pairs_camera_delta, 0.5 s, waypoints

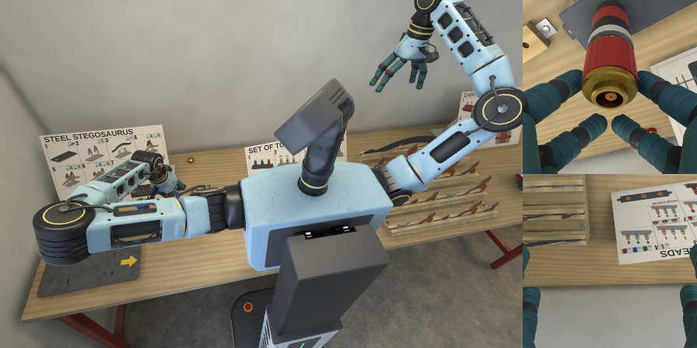R 399 -268 802, -5 68 73, -98 12 -17, 112, tips 19 -66 131, 19 66 131, -19 66 131, -19 -66 131. L -313 66 969, 5 44 90, -95 -26 18, 32, tips 18 23 131, 19 -24 131, -19 -10 128, -19 9 127. Base. Camera 922, 5 -68 -74

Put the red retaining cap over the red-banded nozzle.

R: position x=+0 y=+0 z=+0 rotation rx=+0.0 ry=-0.1 rz=+0.0 | L: position x=+0 y=+1 z=+1 rotation rx=+0.0 ry=-0.1 rz=+0.0 grip=-14 thumb thumb_x=+0 thumb_y=+0 thumb_z=+0 index index_x=+0 index_y=+1 index_z=-1 middle middle_x=+0 middle_y=-1 middle_z=+0 ring ring_x=+0 ring_y=+2 ring_z=+1 | base forward=+0 left=+0 turn_left=+0.0
